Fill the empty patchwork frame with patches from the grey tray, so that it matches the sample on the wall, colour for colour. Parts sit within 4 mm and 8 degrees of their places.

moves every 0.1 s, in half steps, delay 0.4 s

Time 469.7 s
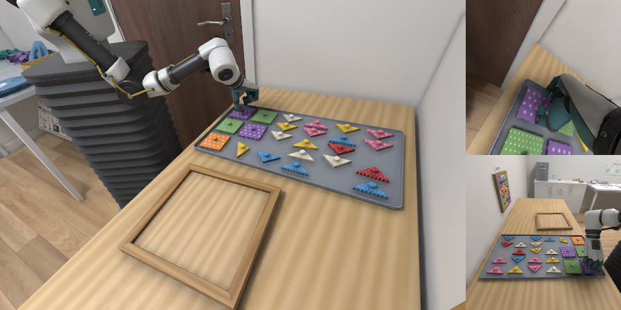C540 R499601435500600500557500582011t517529606i518565608m506544574r490540566l479539560e412567426

R480442415
R476464402
R476484394
R475492393
R476498394
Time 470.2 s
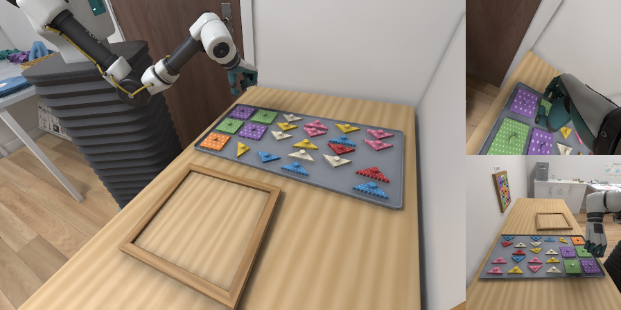C540 R498583428500600500557500582011t517529606i518565608m506544574r490540566l479539560e415565419

R477496395
R476498394
R476496394
R476498394
R476496391
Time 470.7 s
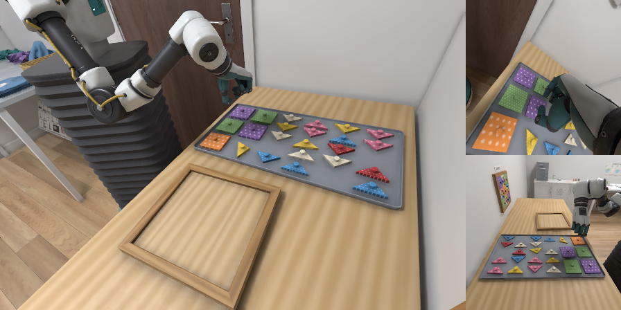C540 R493579402500600500557500582011t517529606i518565608m506544574r490540566l479539560e409562388

R475496393
R476496394
R476498394
R476496397
R479496405
